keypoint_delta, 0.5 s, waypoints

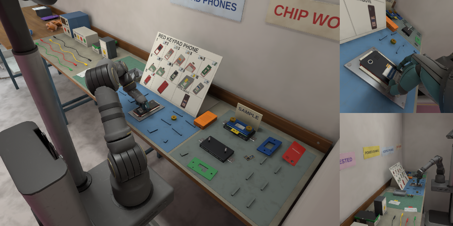R -120 684 870, 8 99 14, 69 4 -72, 21, tips 14 16 91, 14 62 92, 5 37 56. Base. Camera 704, 1 63 78, 100 -1 0

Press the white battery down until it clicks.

R500491500496500502502501496t500500500i500501500m500500504 B500500500
